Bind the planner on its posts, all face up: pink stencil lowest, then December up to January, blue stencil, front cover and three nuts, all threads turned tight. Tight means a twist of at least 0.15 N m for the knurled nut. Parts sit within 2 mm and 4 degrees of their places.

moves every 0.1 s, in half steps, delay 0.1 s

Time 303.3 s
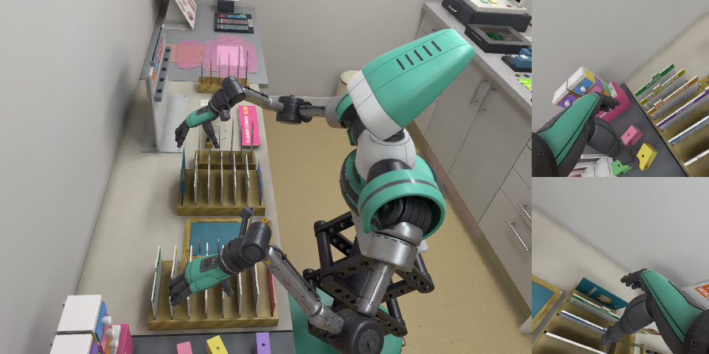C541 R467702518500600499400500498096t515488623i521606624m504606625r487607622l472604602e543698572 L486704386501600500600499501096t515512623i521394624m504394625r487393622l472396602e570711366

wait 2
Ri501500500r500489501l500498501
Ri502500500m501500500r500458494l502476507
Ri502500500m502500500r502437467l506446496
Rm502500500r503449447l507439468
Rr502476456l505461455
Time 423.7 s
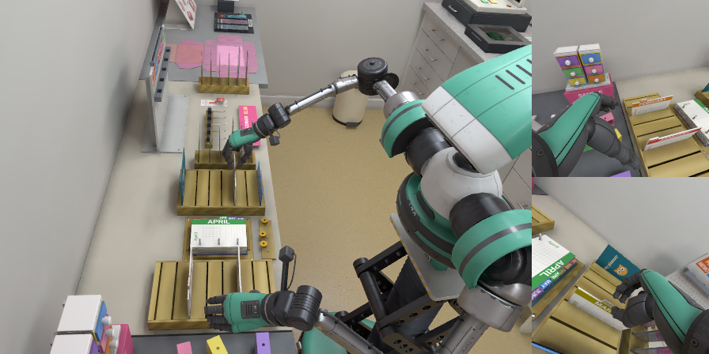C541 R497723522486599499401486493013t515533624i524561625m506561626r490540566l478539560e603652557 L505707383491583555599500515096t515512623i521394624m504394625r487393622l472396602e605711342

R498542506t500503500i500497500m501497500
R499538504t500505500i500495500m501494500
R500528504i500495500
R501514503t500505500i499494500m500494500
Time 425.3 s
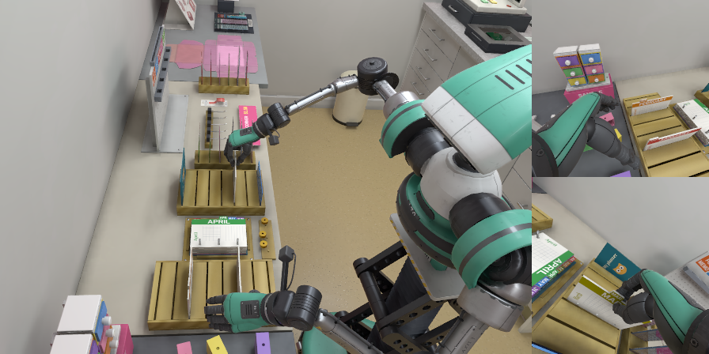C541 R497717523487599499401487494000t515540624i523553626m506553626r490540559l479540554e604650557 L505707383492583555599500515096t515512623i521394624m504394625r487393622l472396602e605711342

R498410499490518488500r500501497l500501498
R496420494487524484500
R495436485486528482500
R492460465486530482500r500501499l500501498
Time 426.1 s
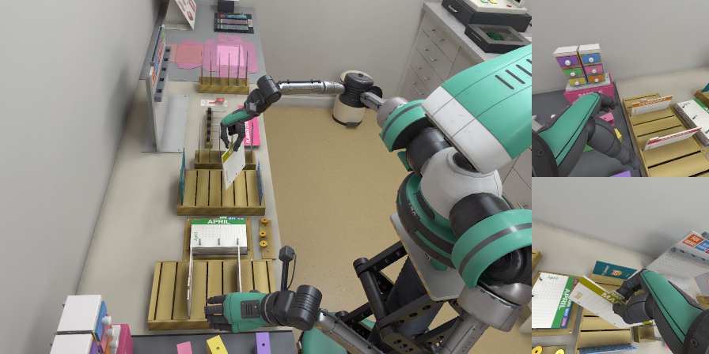C541 R494697506507597478407514534000t515540624i523553626m506553626r490542556l478542551e587665550 L505707383492583555599500515096t515512623i521394624m504394625r487393622l472396602e605711342

R484502417486530482500
R484500417486530482500
R484500419486530482500
R486500420485530484500
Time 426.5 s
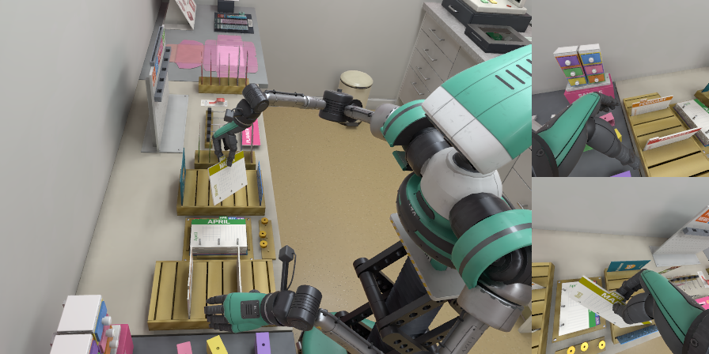C541 R491697488514592464421532552000t515540624i523553626m506553626r490543556l478542550e571673537 L505707383491583555599500515096t515512623i521394624m504394625r487393622l472396602e605711342

R487500422483530483500
R490502436484530481500
R492502454486530482500
R496502477485530484500
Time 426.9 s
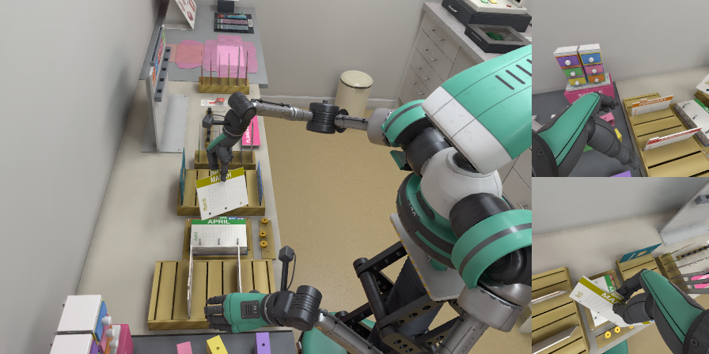C541 R488697473517585450440549563000t515540624i523553626m506553626r490543556l478542550e562676526 L505707383492583555599500515096t515512623i521394624m504394625r487393622l472396602e605711342

R500504496483530483500
R500516504484530481500
R500530504484530481500
R501548503486530482500
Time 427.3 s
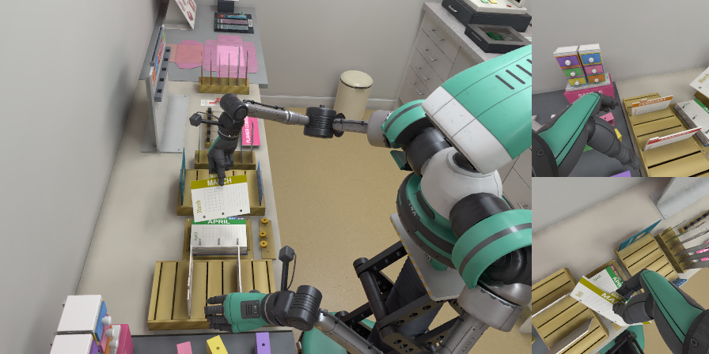C541 R488701472515576436463564567000t515540624i523553626m506553626r490543556l478542550e561678523 L505707383491583555599500515096t515512623i521394624m504394625r487393622l472396602e605711342

R502562501485530484500e511522504
R501568503485530484500
R502566505485528484500
R501550503488522487500
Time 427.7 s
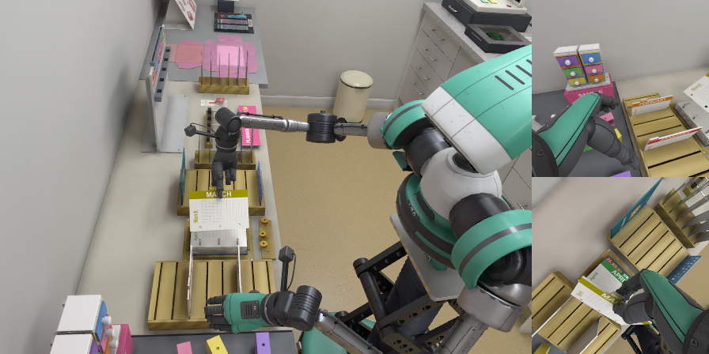C541 R488715472508566425487575565000t515540624i523553626m506553626r490543556l478542550e564684524 L505707383492583555599500515096t515512623i521394624m504394625r487393622l472396602e605711342

R502532501493516491500
R500512500496508494500
R500504500
hold
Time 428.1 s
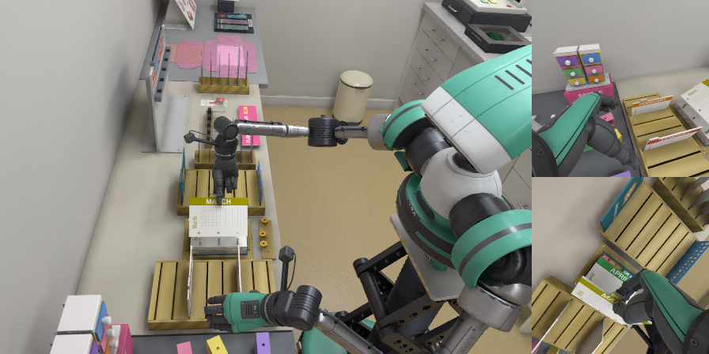C541 R488719472506563422496578563000t515540624i523553626m506553626r490543556l478542550e565686523 L505707383491583555599500515096t515512623i521394624m504394625r487393622l472396602e605711342

hold
R503506499
R503516499499498502500
R502532501
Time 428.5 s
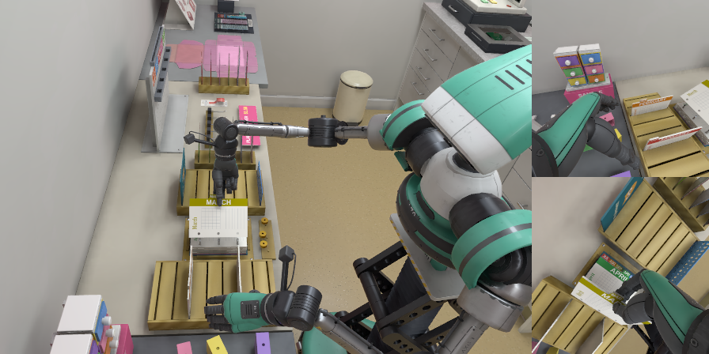C541 R488721472506563422495578563000t515540624i523553626m506553626r490543556l478542550e565687523 L505707383492583555599500515096t515512623i521394624m504394625r487393622l472396602e605711342

R502544505499498502500t501516494
R502548511
R500544517501498503500
R501540515
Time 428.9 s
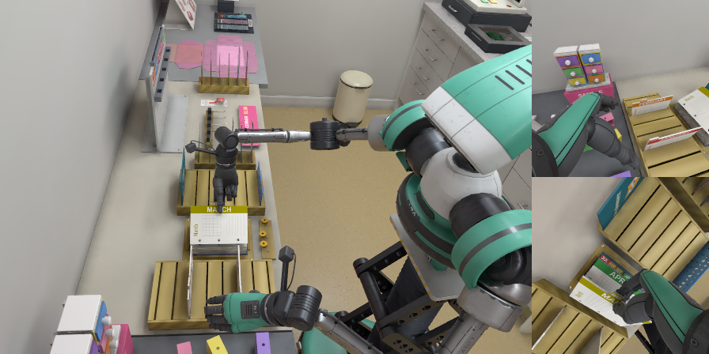C541 R488731474507563422493578562000t515539624i523553625m506553626r490543556l478542550e568690524 L505707383492583555599500515096t515512623i521394624m504394625r487393622l472396602e605711342

R499532513500500500500
R499524508
R500514506
R501508503
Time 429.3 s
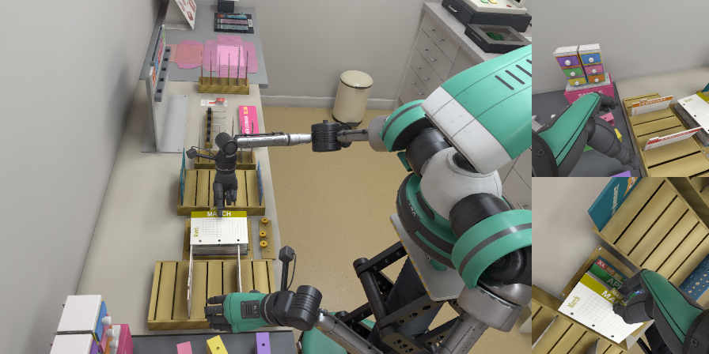C541 R488736476507563422493578562000t515539624i523553625m506553626r490543556l478542550e569691524 L505707383492583555599500515096t515512623i521394624m504394625r487393622l472396602e605711342

hold
hold
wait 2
R500498500
hold
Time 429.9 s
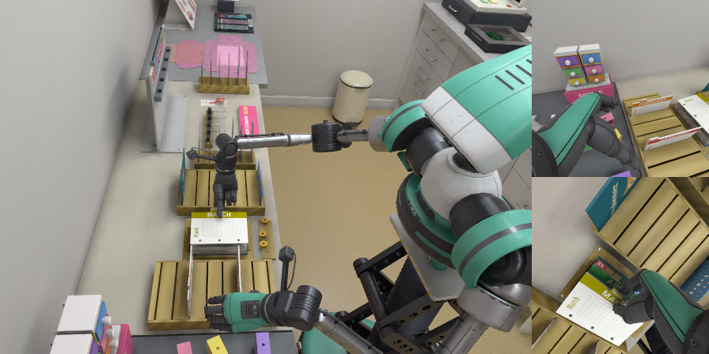C541 R488737476507563422493578562000t515539624i523553626m506553626r490543556l478542550e569691524 L505707383492583555599500515096t515512623i521394624m504394625r487393622l472396602e605711342

hold
hold
R500498504
R498498510500502500500
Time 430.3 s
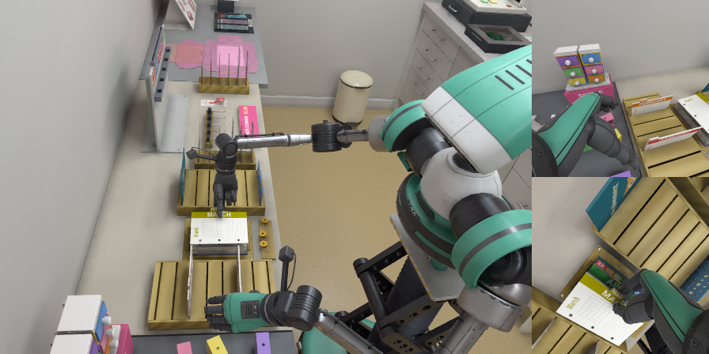C541 R488737477507563422493578562000t515539624i523553626m506553626r490543556l478542550e569691524 L505707383492583555599500515096t515512623i521394624m504394625r487393622l472396602e605711342

R498500510
R499502508
R500504504
R501504503
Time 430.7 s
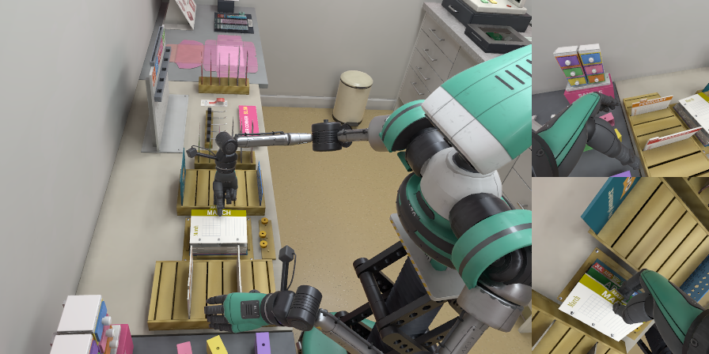C541 R488737478506563422493578562000t515539624i523553625m506553626r490543556l478542550e569691525 L505707383491583555599500515096t515512623i521394624m504394625r487393622l472396602e605711342

hold
hold
hold
R500500500
Rt501512496i499494498m499493497
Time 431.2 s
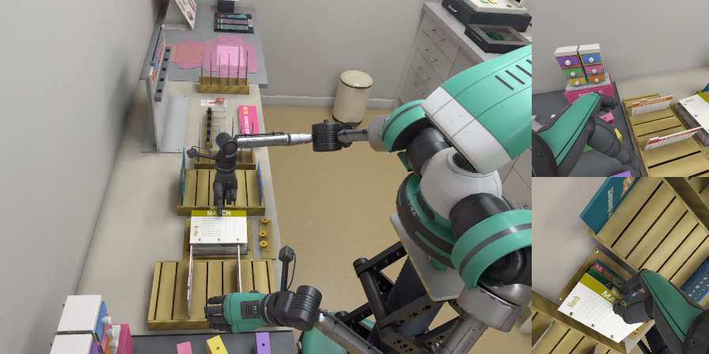C541 R488737478506563422493578562000t515539624i523553625m506553626r490543556l478542550e569691525 L505707383492583555599500515096t515512623i521394624m504394625r487393622l472396602e605711342

R500504500t500504499i500498499m500498499
R501510498t500499500i500501500m500501500
R501508498502500501500t500499500
R501500503506500500500t500498500i499502500m500502500
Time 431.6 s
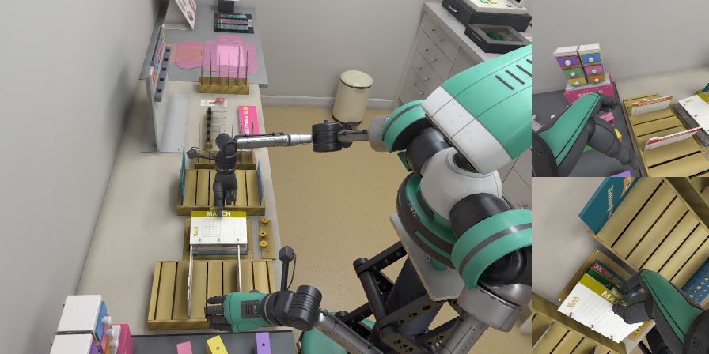C541 R488739478506563422493578563001t515538624i524554626m506554626r490543556l478542550e569691524 L505707383492583555599500515096t515512623i521394624m504394625r487393622l472396602e605711342

R501494509519500501500t500498500i500502500m500502500
R499492513531500503500t500495500i500506500m500507500r500499502l500499501
R498492516536494507500m500506499r500497503l501497503
R497490518535488509500t500498500m500504499r500498506l500499504
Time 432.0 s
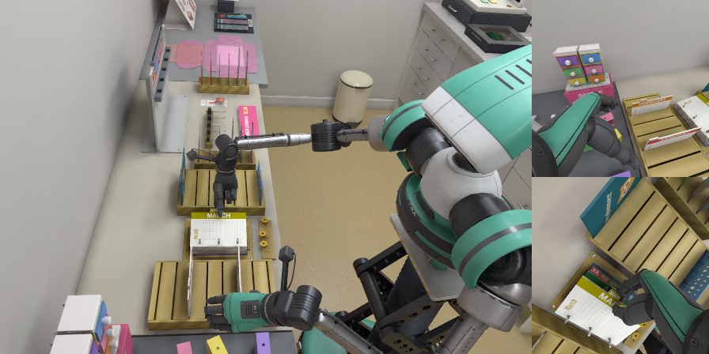C541 R488738481505575434492566574009t515534624i524558626m506559626r490542556l478541551e568689524 L505707383492583555599500515096t515512623i521394624m504394625r487393622l472396602e605711342

R499488515526480510500r500499504l501499503
R499482508517472513500r500500503l501500505
R500464504514468514500r500501504
R500442500511466515500r500500504l500500504e502474522
